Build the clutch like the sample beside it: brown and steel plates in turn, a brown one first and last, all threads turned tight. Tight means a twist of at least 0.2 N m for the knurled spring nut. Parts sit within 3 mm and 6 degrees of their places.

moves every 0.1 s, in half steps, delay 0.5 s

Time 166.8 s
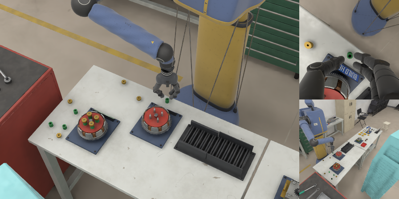C552 R507925584500600500600500504028t500474677i515524678m485524678e415795618

hold
hold
R500498500t500504500i500496500m500496500
R499498502t500505500i500495500m500495500
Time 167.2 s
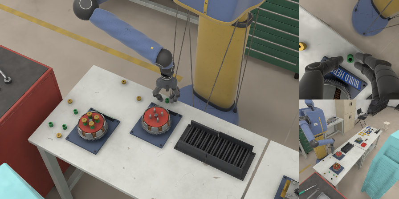C552 R507932584500600500600500504032t500472677i515526678m485526678e416801619

Rt500505500i500495500m500495500
Rt500505500i500495500m500495500
Rt500505500i500495500m500495500
Rt500505500i500495500m500495500
Rt500505500i500495500m500495500
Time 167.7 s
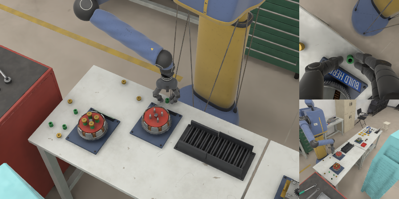C552 R507933584500600500600500504030t500473677i515526678m485526678e416801620

Rt500505500i500495500m500495500
Rt500501500i500499500m500499500
Rt500503498i500497498m500498498
Rt500506497i500495498m500495498
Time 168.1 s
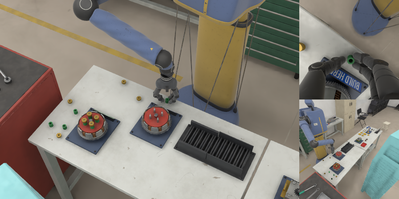C552 R506933584500600500600500504017t500480676i515520678m485519678e416801620

Rt500508497i500494498m500494498
Ri500495498
R502496501i500495498m500494498
R502484501e496486499
